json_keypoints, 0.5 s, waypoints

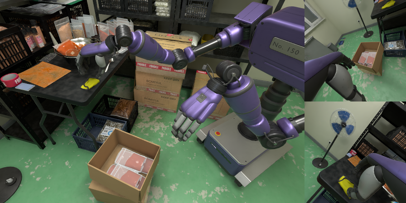R 1108 -639 836, 22 -18 -96, 76 -58 28, 66, tips 26 36 218, 37 128 220, 7 128 219, -22 129 213, -48 132 192. L 737 -79 726, -12 0 -99, -99 0 12, 168, tips 26 19 216, 37 -182 218, 7 -183 219, -22 -184 213, -49 -181 180. Camera 1219 294 1402, -39 -63 -68, -86 50 3
{"right": {"points": [1080.8, -618.4, 950.9, 1074.9, -614.7, 823.7, 1140.5, -664.2, 848.0], "thumb": [26.4, 35.9, 217.8], "index": [36.7, 127.7, 219.6], "middle": [7.2, 128.0, 219.4], "ring": [-21.8, 128.8, 212.5], "little": [-47.9, 132.1, 191.5]}, "left": {"points": [751.2, -79.3, 845.0, 643.8, -79.4, 736.8, 830.5, -79.3, 714.8], "thumb": [26.3, 18.5, 216.2], "index": [36.8, -182.4, 218.3], "middle": [7.0, -183.0, 219.2], "ring": [-21.9, -184.0, 212.7], "little": [-49.1, -180.8, 180.0]}}

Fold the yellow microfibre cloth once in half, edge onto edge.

{"right": {"points": [1072.8, -555.0, 856.4, 1084.6, -574.5, 730.9, 1122.9, -638.4, 774.0], "thumb": [26.4, 35.6, 217.8], "index": [36.6, 127.3, 219.8], "middle": [7.2, 127.7, 219.3], "ring": [-21.8, 128.9, 212.5], "little": [-47.9, 132.4, 191.5]}, "left": {"points": [751.2, -79.2, 844.9, 643.9, -79.4, 736.7, 830.6, -79.3, 714.8]}}
